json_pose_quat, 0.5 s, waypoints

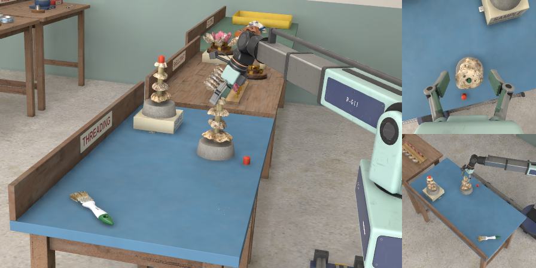R 584 -684 198, 43 -10 -90, -21 -98 0, 82. Base. Camera 299 1162 730, 17 -93 -33, -98 -20 7
{"arm": {"position": [0.584, -0.684, 0.198], "rotation": [0.026, 0.969, -0.102, 0.223], "gripper": 0.082}, "base": [0.000, 0.000, 0.000]}

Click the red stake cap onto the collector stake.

{"arm": {"position": [0.556, -0.675, 0.243], "rotation": [0.025, 0.969, -0.110, 0.219], "gripper": 0.050}}
